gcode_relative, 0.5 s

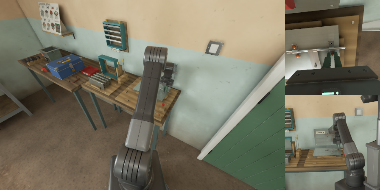R 654 -309 41, 0 0 -100, -63 -78 0, 10. Base. Camera -85 -12 698, 73 -10 -68, -13 -99 0

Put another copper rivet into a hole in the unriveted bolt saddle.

G91 G1 X0.0 Y0.2 Z-5.7 A0.0 B0.0 C0.0 S25.3
